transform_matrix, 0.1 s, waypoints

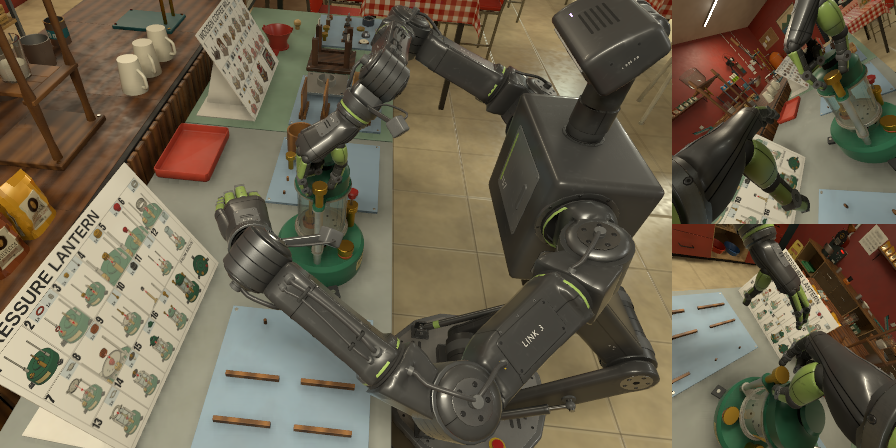R 469 77 273, 2 -1 -100, 90 43 2, 19, tips 12 23 124, 19 68 125, 6 45 69, -10 42 62, -22 41 56. L 563 189 244, 13 -35 -93, -36 85 -38, 96, tips 15 24 116, 21 -118 117, 4 -118 118, -12 -119 114, -28 -114 95. Base. Camera 411 702 808, 3 -71 -71, -99 -9 5
right matrix: -0.428 0.903 0.021 0.469 0.904 0.428 -0.007 0.077 -0.015 0.016 -1.000 0.273; gripper: 0.019; thumb: 0.012 0.023 0.124; index: 0.019 0.068 0.125; middle: 0.006 0.045 0.069; ring: -0.010 0.042 0.062; little: -0.022 0.041 0.056
left matrix: -0.924 -0.361 0.130 0.563 -0.383 0.854 -0.353 0.189 0.016 -0.375 -0.927 0.244; gripper: 0.096; thumb: 0.015 0.024 0.116; index: 0.021 -0.118 0.117; middle: 0.004 -0.118 0.118; ring: -0.012 -0.119 0.114; little: -0.028 -0.114 0.095
base: 0.000 0.000 0.000

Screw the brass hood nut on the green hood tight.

right matrix: -0.417 0.908 0.029 0.469 0.909 0.418 -0.005 0.077 -0.016 0.024 -1.000 0.274; gripper: 0.000; thumb: 0.003 0.038 0.124; index: 0.029 0.054 0.123; little: -0.021 0.041 0.055
left matrix: -0.922 -0.364 0.132 0.564 -0.387 0.854 -0.347 0.188 0.013 -0.371 -0.928 0.244; thumb: 0.016 0.024 0.116; index: 0.021 -0.118 0.116; little: -0.028 -0.116 0.093
